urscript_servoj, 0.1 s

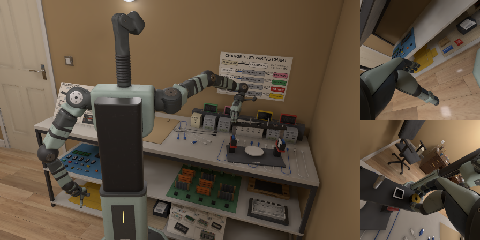R joints 111 40 -32 45 37 -100 123, 322 -611 1009, 0 -1 -100, -83 56 0, 20, tips 13 23 104, 19 56 105, 5 55 105, -8 36 47. L joints 154 146 -44 65 -26 -1 -131, 167 303 528, 1 -2 -100, -100 0 -1, 81, tips 13 10 103, 18 -89 104, 3 -90 105, -11 -90 102. Torso joints 783. Base. Camera -1079 -199 1620, 91 -5 -40, -4 -100 3
servoj([1.9457, 0.6899, -0.5625, 0.7817, 0.6482, -1.7501, 2.1453]) # right
rq_move(191) # right
set_thumb([0.013, 0.023, 0.104]) # right
set_index([0.019, 0.056, 0.105]) # right
set_middle([0.005, 0.055, 0.105]) # right
set_ring([-0.008, 0.036, 0.047]) # right
servoj([2.6947, 2.5505, -0.7737, 1.1273, -0.4517, -0.0244, -2.2819]) # left
rq_move(0) # left
set_thumb([0.013, 0.010, 0.103]) # left
set_index([0.018, -0.089, 0.104]) # left
set_middle([0.003, -0.090, 0.105]) # left
set_ring([-0.011, -0.090, 0.102]) # left
set_torso([0.783])
set_base([0.000, 0.000, 0.0000])

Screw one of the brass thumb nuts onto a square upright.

servoj([1.9007, 0.8058, -0.4611, 0.6203, 0.6585, -1.9037, 2.4192]) # right
rq_move(238) # right
set_thumb([0.015, 0.042, 0.098]) # right
set_index([0.018, 0.045, 0.102]) # right
set_middle([0.005, 0.047, 0.102]) # right
set_ring([-0.008, 0.035, 0.047]) # right
servoj([2.6975, 2.5524, -0.7737, 1.1220, -0.4496, -0.0265, -2.2810]) # left
set_base([0.000, 0.000, -0.0002])
